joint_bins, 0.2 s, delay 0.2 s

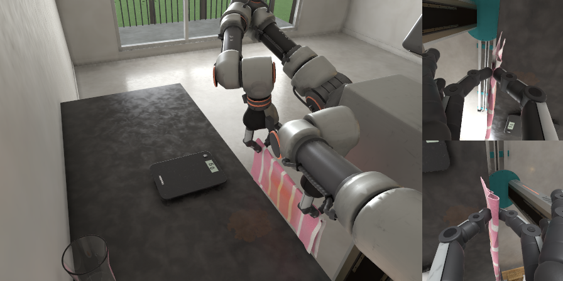R joints -26 116 35 141 -61 81 60, 252 -285 176, -19 0 -98, -98 0 19, 0, tips 0 -9 145, 23 83 143, 0 8 148, -23 78 145. L joints 115 6 -98 115 -58 72 101, 252 -38 176, -19 0 -98, 98 0 -19, 0, tips 0 10 145, 23 -77 146, 0 -8 147, -23 -78 145. Torso joints 716. Base. Camera 662 263 699, -33 -72 -60, -92 40 3

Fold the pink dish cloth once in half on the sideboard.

128 128 128 128 128 128 128 1 128 128 128 128 128 128 128 128 128 128 128 128 128 128 128 128 128 128 128 0 128 128 128 128 128 128 128 128 128 128 128 128 128 128 128 128
